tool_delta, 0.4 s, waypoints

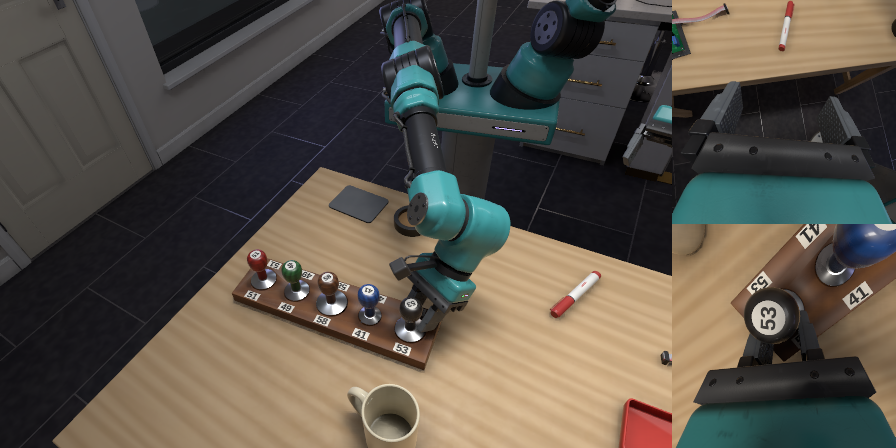R 83 670 445, -46 84 -29, -54 0 84, 31. L 547 559 669, -56 60 -57, -67 8 74, 94. Camera 716, -7 70 71, 100 9 0

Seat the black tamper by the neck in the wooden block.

R496499417500500501523 L500500500
